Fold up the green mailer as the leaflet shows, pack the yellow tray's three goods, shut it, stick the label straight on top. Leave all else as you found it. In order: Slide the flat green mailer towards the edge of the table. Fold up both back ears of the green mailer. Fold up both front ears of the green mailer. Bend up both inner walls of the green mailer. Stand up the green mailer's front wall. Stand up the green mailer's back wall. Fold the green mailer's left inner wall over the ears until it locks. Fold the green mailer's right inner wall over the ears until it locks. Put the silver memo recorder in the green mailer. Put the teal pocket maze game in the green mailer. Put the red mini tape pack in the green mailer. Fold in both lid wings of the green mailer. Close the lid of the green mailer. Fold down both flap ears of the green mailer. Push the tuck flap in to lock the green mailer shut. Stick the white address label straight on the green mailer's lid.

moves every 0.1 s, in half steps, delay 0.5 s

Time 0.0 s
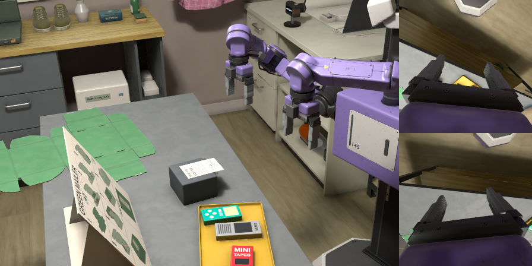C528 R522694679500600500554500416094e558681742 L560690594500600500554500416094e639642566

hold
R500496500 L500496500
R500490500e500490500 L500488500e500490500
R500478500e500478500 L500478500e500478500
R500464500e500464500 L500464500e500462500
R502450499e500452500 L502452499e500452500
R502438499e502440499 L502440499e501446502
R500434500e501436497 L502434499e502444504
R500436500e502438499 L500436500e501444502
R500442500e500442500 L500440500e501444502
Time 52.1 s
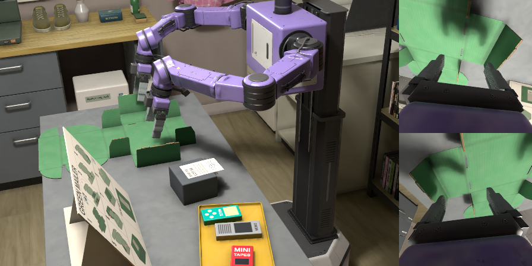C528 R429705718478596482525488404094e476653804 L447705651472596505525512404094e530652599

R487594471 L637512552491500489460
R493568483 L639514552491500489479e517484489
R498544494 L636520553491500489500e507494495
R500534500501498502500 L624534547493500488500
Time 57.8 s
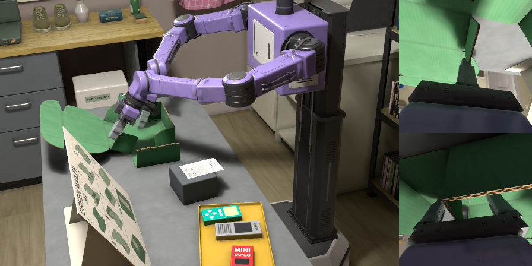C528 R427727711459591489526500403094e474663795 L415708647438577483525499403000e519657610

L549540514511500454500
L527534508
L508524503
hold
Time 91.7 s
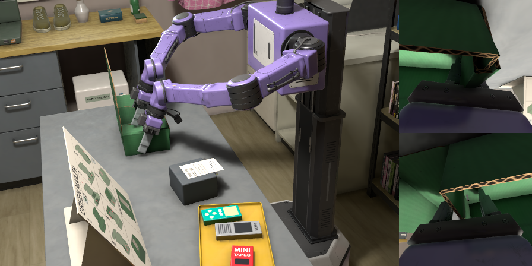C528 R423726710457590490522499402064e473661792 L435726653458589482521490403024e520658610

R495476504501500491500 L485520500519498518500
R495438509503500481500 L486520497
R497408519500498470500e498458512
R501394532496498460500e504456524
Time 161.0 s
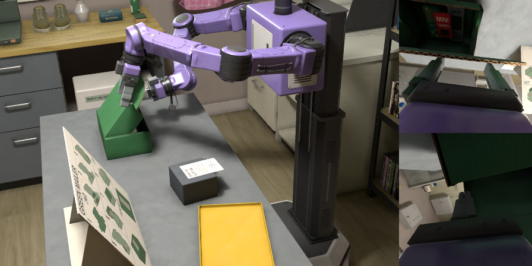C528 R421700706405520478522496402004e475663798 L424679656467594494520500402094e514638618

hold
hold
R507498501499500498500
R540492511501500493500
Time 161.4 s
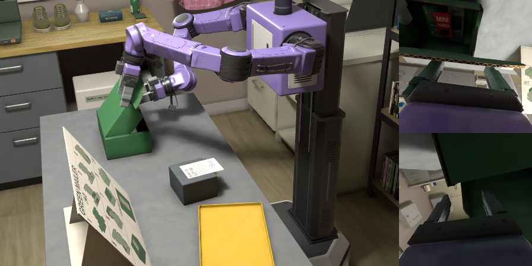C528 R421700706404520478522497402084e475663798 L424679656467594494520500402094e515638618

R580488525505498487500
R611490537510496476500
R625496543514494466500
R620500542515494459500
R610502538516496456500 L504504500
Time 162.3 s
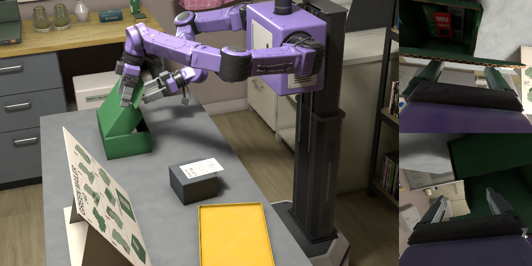C528 R436699710407530477523498403094e477662804 L424679656467594494520500402094e515638618

R547476513514500451500e497466499 L546566511498502510500
R534470509514500451500 L541570511498502510500
R527466506513500449500 L534572509498500512500
R524464505513500449500 L527574508498500512500e517538478
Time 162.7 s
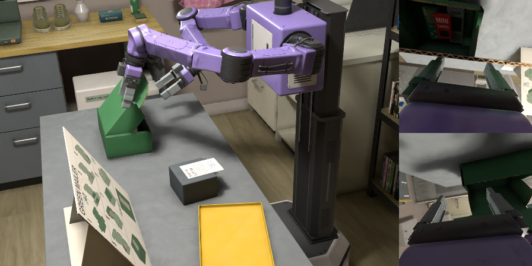C528 R452699716420556479526500403094e479658810 L427683657465593493520500402094e517639614

R524462505512500451500 L522574506498500512500
R521464504511500454500 L515570505498500510500
R514472503507500466500 L510550502
hold
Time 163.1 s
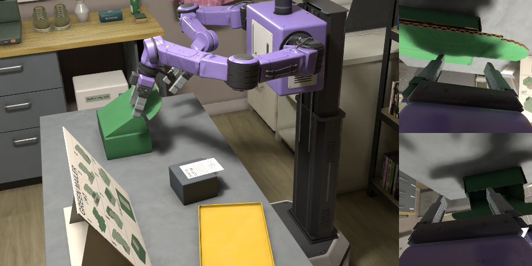C528 R459695718438577484526501403094e479652809 L434693659459591492520500402094e521643608

L503512501
R503498501501500497500
hold
hold
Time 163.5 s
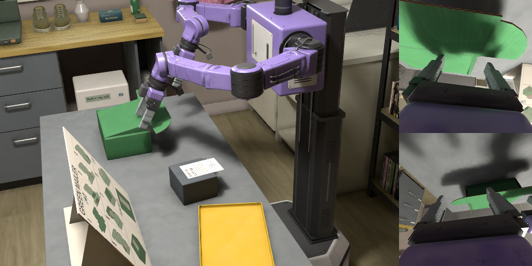C528 R463689719460591490526501403094e478646808 L437704660453588491520501402094e523648606

hold
R466510497501510491500 L520496491502500499500
R432522494502520480500e488516477 L541494483506498499500
R403532491504530472500e483516464 L557498471
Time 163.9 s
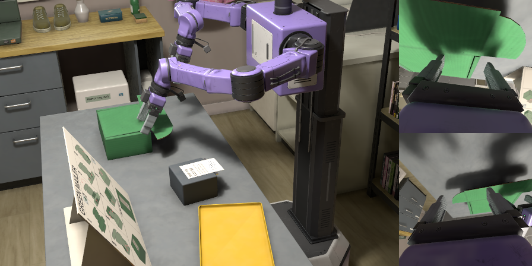C528 R464688719465593491526500403094e478645808 L438707660453588491520501402094e523649606

R393536489504532468500e479518450 L559506471506498499500
R389538489503534471500e478514442 L544508477
R389540489502534469500e478520438
R389548489498532470500e479524435
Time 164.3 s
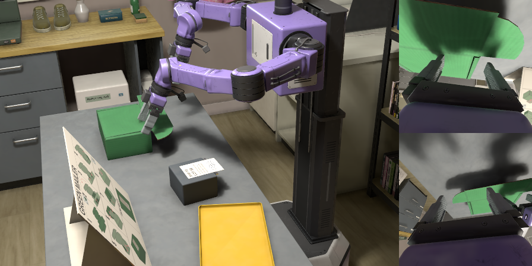C528 R461688719467594492524500403094e478645807 L439706659453588491520501402094e523649606

R394558486495528472500e483532433 Le501502497
R409570486493522479500e488540442
R430570488494516485500e493538453
R456554495494510492500e496532469
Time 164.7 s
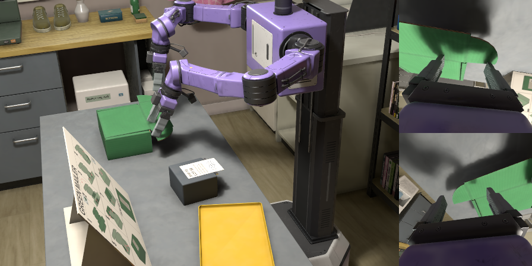C528 R445694717483599498506500400094e475647800 L447707655453588494521504402094e531649599

R477532497
R491512499
hold
hold
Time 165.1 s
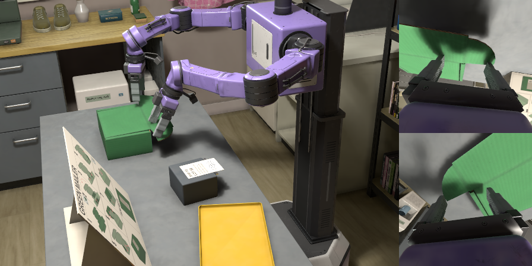C528 R427705715499600498490498401094e472653788 L448707655453588494521504402094e532649598

hold
hold
L499500498
hold
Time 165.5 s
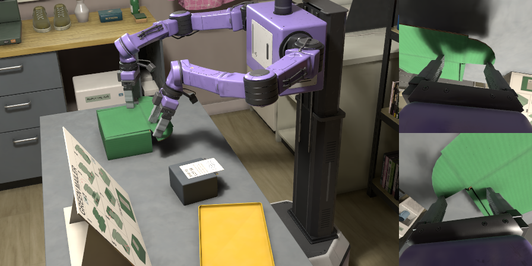C528 R425709714501600496488496401094e471655786 L448707655453588494521504402094e532649598

hold
R501506497487500499500 L500508500515502500500
R501510497471502497500 L501514502531502502500
R501516497459502496500 L501520502545502503500
R502516495455502495500 L501520506551502502500
R503516492455502497500e524544557 L498520512553502501500e544536475
R505516491453502496500e525546554 L498520516553504501500e540538481
R504516490453504496500e528548551 L497520523551504502500e533540486
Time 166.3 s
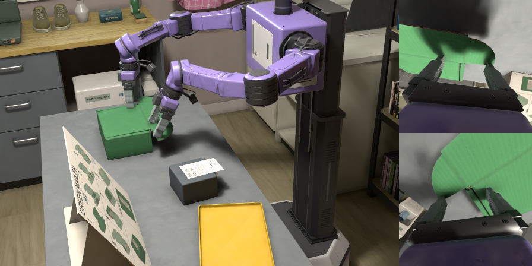C528 R425709714501600493488493401094e472657788 L448707655453588497521508402094e533650597

R505514487453504496500e528544547 L497518529549504503500
R509514481455506495500e530546539 L498514525536502502500
R514512477456506495500 L499506518
R522506469466504497500 L504498524504500500500
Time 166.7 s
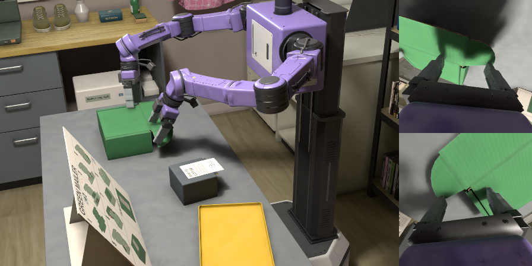C528 R425711713503595469486470406094e475663798 L448711656452585521519534408094e541655593

R527500467478502499500 L506494534496500500500
R523498473 L503500532494500501500
L497512519
L493520503
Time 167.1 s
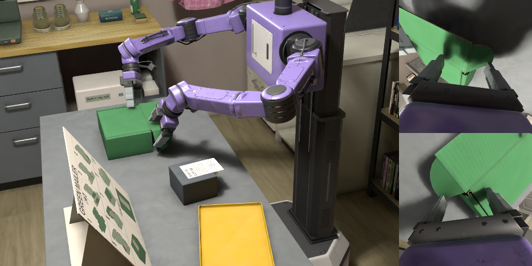C528 R426713711504586449484450415094e479668803 L447713660452578541517554418094e544659592

R501502497 L492522497
hold
L494514496
L494510496497498499500
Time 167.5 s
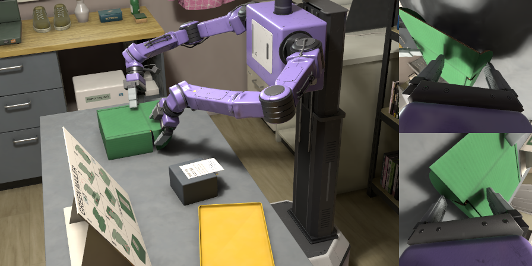C528 R429714707504577436482438424094e481672806 L448713664452577542517555418094e542659592

hold
hold
hold
hold
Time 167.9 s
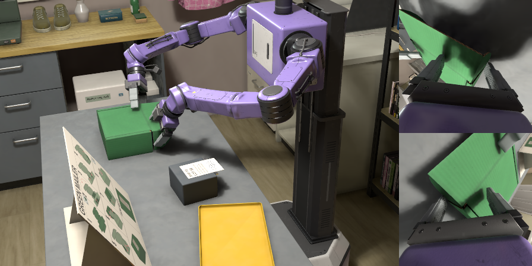C528 R430714706504577436482437424094e481672806 L447715665452577542516555418094e541660593

hold
R497502499
hold
hold
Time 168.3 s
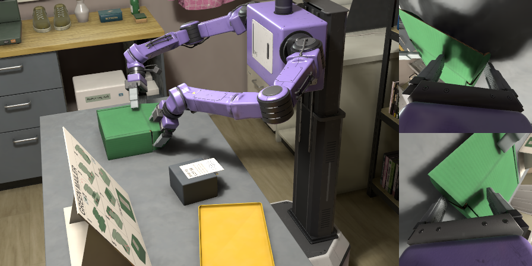C528 R430714706504577436482438424094e481672806 L447715664452577542516555418094e541660593

R497502497
R498502494 L495504498
R501502491
R502502488
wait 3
R499500498 L497506499502498499500
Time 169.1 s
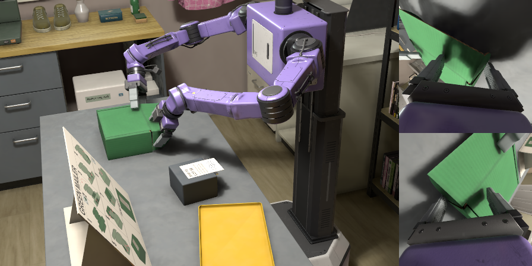C528 R430714706504577436482438424094e481672805 L447715664452577542516554418094e541660593

R499500503 L497510499506500499500
L496512502513500499500
L496514502518502501500
L494516502522502501500
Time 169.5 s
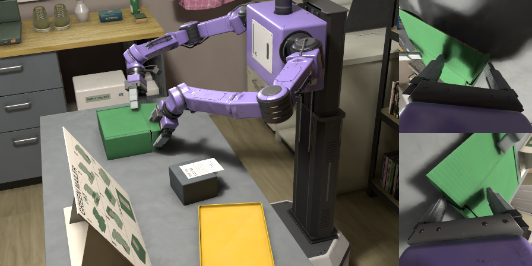C528 R430714705504577437482438423094e481672805 L447715664452577541516554418094e541660593

L494516502520502502500
R498502501504500500500 L498510501504500498500
R497504503511500500500 L498500496484496498500e489494505
R496502506518498501500 L499494494471494497500
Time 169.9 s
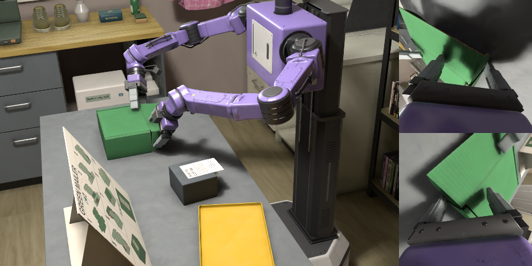C528 R430714705504577436482438424094e481672805 L447716665452575546516559421094e542661593

R496500506522498501500 L499490494468494496500
R495496504525498502500e484480477 L499490494469496498500
R495494504525498502500 L499488494469496498500
R494490502529496503500 L499488494469496498500
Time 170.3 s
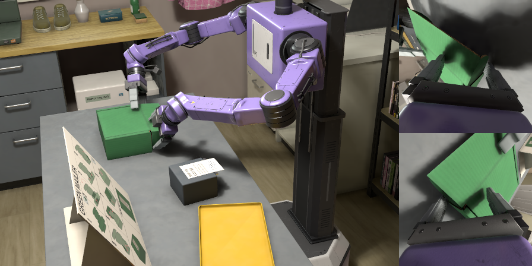C528 R430714706504578438482439423094e481672805 L447717665452572551515564424094e543662593

R496488500536496504500 L500490496469496498500
R493484499541496504500 L500494496466498497500
R494484496543498504500e473460437 L501496497462498499500
R493480499543498504500e477462436 L501496497458498498500
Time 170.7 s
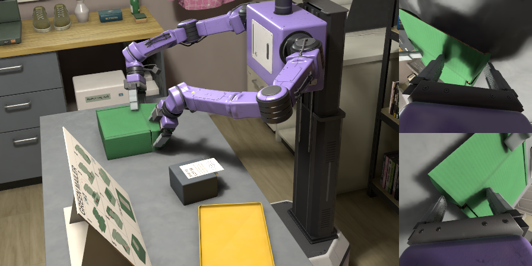C528 R429714707504585448484449415094e478669802 L447715664452579537518550415094e540659594

R496476500543498504500e482462436 L502494499456498499500
R496472502543498504500 L500494500454498498500
R497470503541498504500 L500492500455498497500
R497478503529498503500 L497496499467498499500
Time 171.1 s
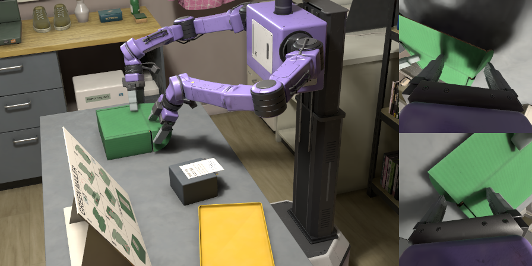C528 R429712707503593464486465407094e475664797 L447713663452584524519537409094e537656595

L497500499
R498496501507500501500
hold
hold
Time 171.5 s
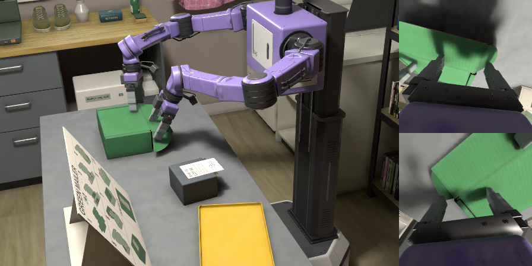C528 R428708707502599489488490401094e471656784 L447711663452588501521512403094e528650601

hold
R493510509486500497500 L499508487514502498500
R488518518471502497500 L501508476530502498500e549526462
R486524528459502496500 L501506462543502499500
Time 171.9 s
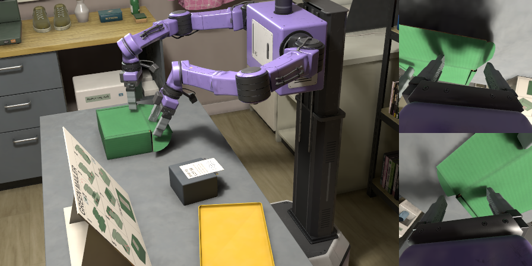C528 R428706707501600497488497401094e471654781 L447710663452588494522505403094e526649603

R484526529455502495500 L503506460548502499500
R487524525453502496500 L499506468548502501500
R488524523453504496500e531550574 L500510485551504502500
R495522513453504496500e534552564 L497512508552504504500
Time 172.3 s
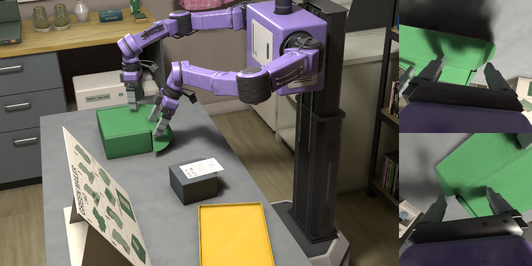C528 R428707707501600494488494401094e471654781 L447710663452588498521509403094e527649602

R499518503453504496500 L497514523550504505500
R507516486453504496500 L497512523536504504500
R512514477455506495500 L498506516520502502500e510522498
R522506469466504497500 L503498523504500500500
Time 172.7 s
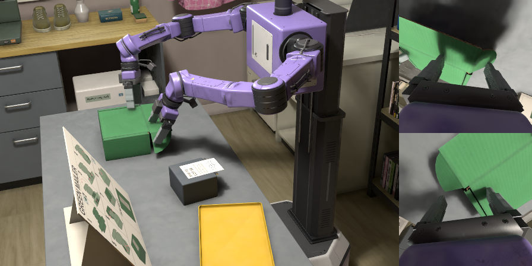C528 R425711711503595470487470405094e474661794 L447711658453586521520533408094e537653594

R525500468480504498500 L506494534496500500500
R523498473 L503500532493500499500
L496512517
R506500493497500499500 L493522503496498500500
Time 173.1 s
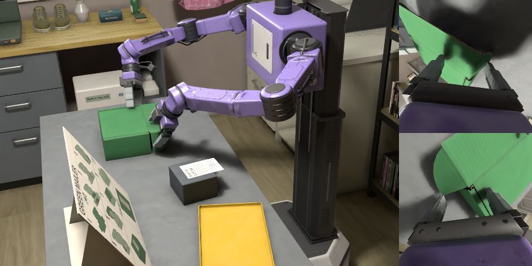C528 R426714711504582443483445418094e480670804 L447713660452576543517556419094e543658592

L493526499
L495520498
L495514498497500499500
hold
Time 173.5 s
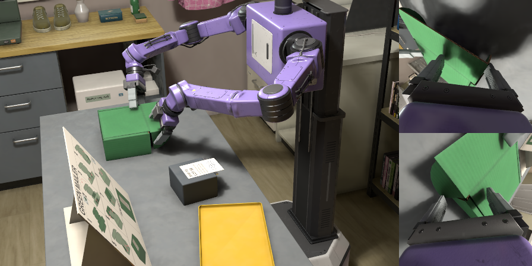C528 R429714707504577436481438424094e481672806 L447713664452578541517554418094e541659593

hold
hold
R498502496500504500500 L497506497
R499502494500508500500 L497504497
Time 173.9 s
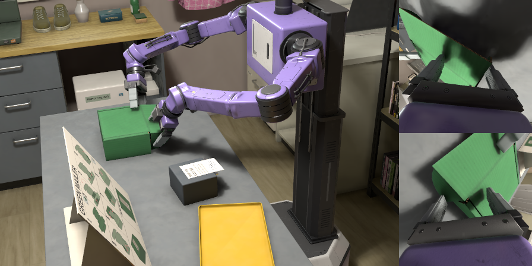C528 R430714706504576436481437424094e481672806 L447715665452578540517554417094e540659594

R502502488
R505502485
R503500486500502500500 L497504497493498499500
L496506495486498497500
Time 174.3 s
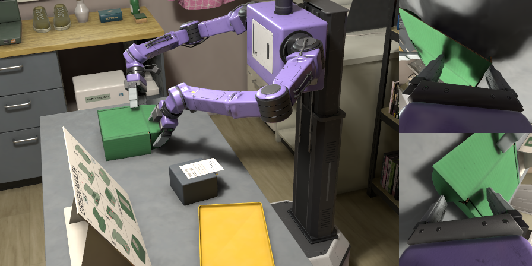C528 R430714706504576436481437424094e481672806 L447716665452578541517554417094e540659594

R496500495 L498502494478498494500
L498500494471498493500
L498498494464498491500e465478519
L498496494461498490500
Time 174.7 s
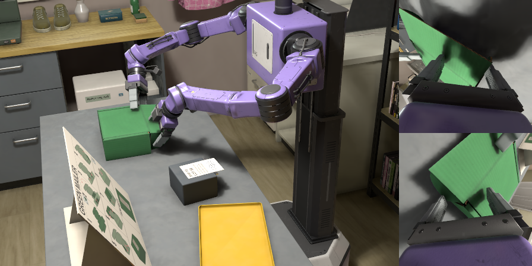C528 R430714704502577436479437425094e481672806 L447715665452578541517553417094e540659594

hold
L497504497481500495500
hold
hold
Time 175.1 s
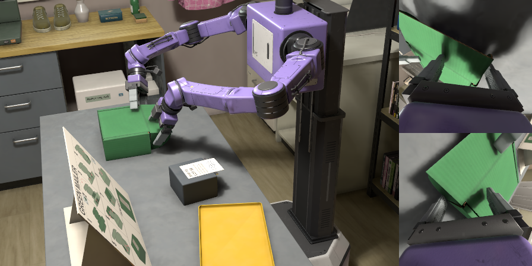C528 R430714704502577436479438425094e481672805 L447714664454584530518542411094e536656595

hold
hold
L497506499
L497504499497498499500
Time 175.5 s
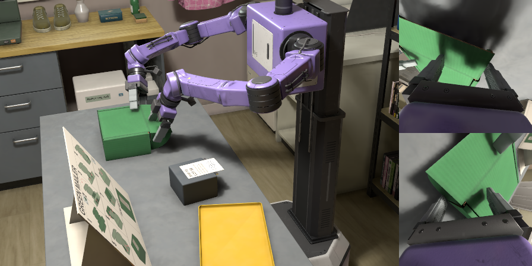C528 R430714704502577436479438425094e481672805 L447713664456588521519532407094e533654597

hold
hold
L497508499
L497510499
L497512499500500500500
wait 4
R502500499 L497502497495498498500
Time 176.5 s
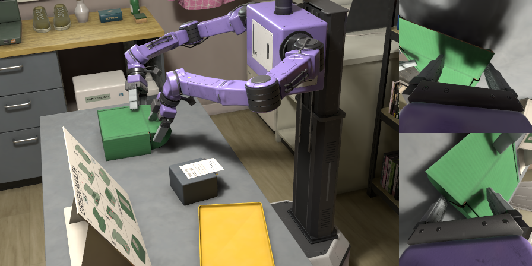C528 R430714704502577436479438425094e481672805 L447713664457588520520531407094e533653597

R504498500 L497496497492498497500
R506498499 L497492497
R507496501 L497492499493500499500
L497494499
hold
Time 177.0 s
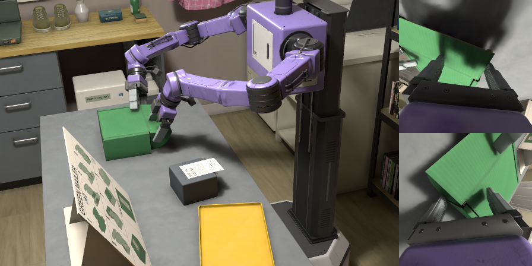C528 R430714704502577436479437425094e481672805 L447713664456587522519533407094e533654597

hold
hold
hold
hold
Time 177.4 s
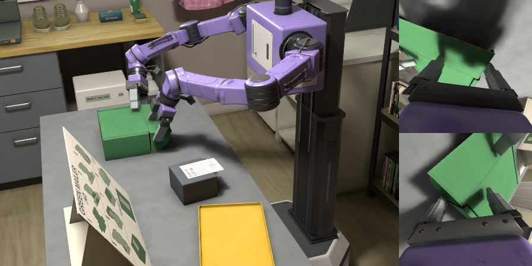C528 R431714704502577436479437425094e481672806 L447712664457588519520530407094e532653598

R502500499
Re501506497
hold
R502500499
hold
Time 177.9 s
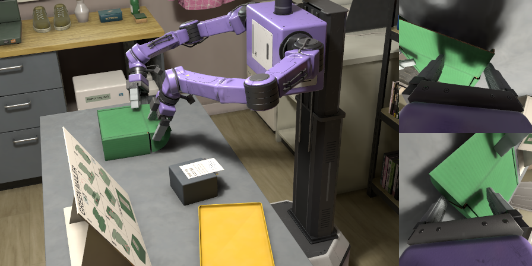C528 R431714704502577436479438425094e481672806 L447712664457589518520528406094e532652598

hold
L500504500504500500500
R499500498 L500508500508500503500
R497502497 L500512500510500502500
R494504496 L500514500
R492504497 L500514500e504516498
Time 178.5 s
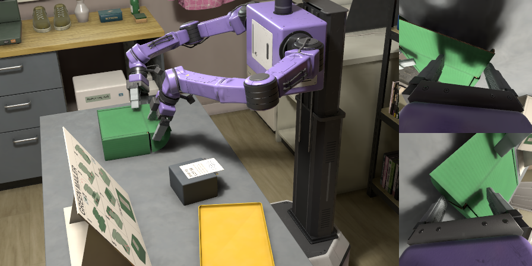C528 R431713704502577436479437425094e481672806 L447711663457589518520528406094e532652598

R492504497 L500516500
hold
hold
hold
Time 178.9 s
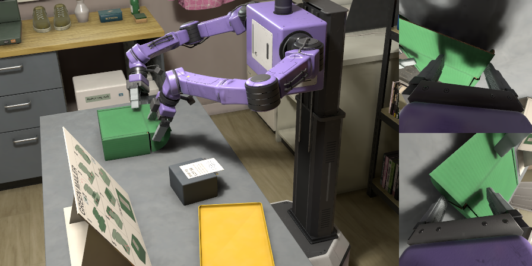C528 R431714704502577436479437425094e481672806 L446712664456588521519531407094e533653597

L500510500
hold
hold
hold
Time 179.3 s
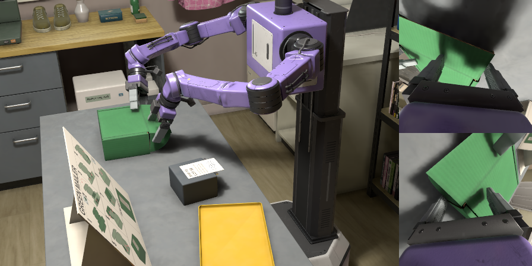C528 R430714704502577436479438425094e481673805 L447713664456587523519534408094e534655597

R497502499
hold
R496502500
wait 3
R497500497 L500512500
L500514500
R495500498 L500514500500498500500
L498516501502498499500
R493502499
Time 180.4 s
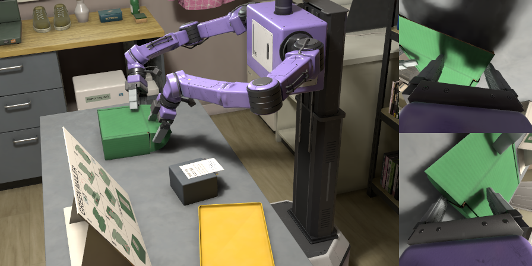C528 R430714704502577436479438425094e481673805 L447713664456587523519534408094e534655597

L497516499504500498500
L497516499
R495502498 L497516499504498500500
hold
